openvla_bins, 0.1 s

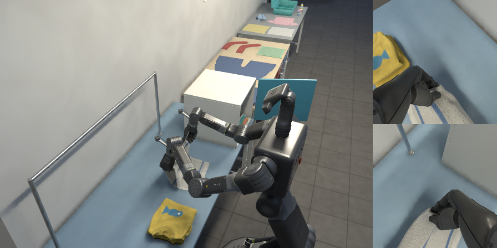R -17 109 2059, -43 90 11, 20 -2 98, 0, tips 15 40 125, 22 51 126, 3 48 126, -12 47 122, -27 49 109. L -117 238 1878, 5 28 96, 47 -85 23, 0, tips 15 -39 125, 22 -53 126, 3 -51 127, -13 -47 122, -28 -49 109. Base. Camera 1439, -2 -82 -58

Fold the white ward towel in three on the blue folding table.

128 128 128 128 128 128 0 128 128 128 128 128 128 128 128 128 128 128 128 128 128 128 128 128 128 128 128 128 0 128 128 128 128 128 128 128 128 128 128 128 128 128 128 128 128 128 128
